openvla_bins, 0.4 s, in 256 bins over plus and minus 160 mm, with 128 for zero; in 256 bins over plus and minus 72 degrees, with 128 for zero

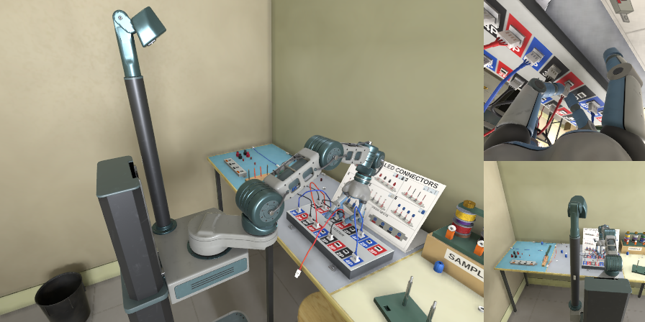R 416 229 1058, -31 93 20, 40 32 -86, 8, tips 0 -13 157, 97 0 155, 0 14 157, -97 0 156. Base. Camera 731, -5 -91 -40

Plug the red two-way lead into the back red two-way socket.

131 129 130 129 128 128 0 128 128 128 128 128 128 128 128 128 128 128 128 128 128 128
